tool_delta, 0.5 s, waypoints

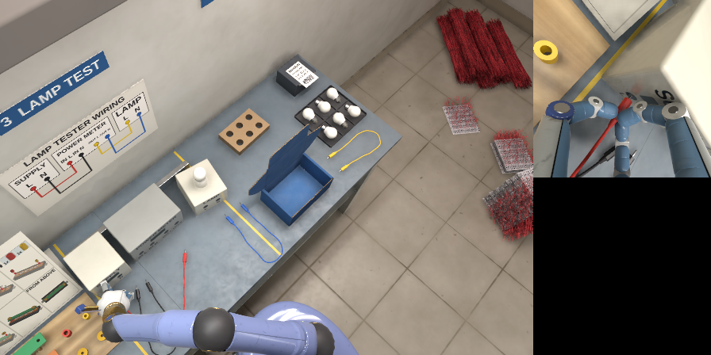R -394 1396 261, -33 79 51, 51 -30 80, 5, tips 0 -14 132, 3 2 125, -12 6 132. Base. Camera 1437, 6 90 44, 100 -7 0

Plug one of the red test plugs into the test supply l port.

R500500501500503498502t500499500i501500500m499500500 B500500500
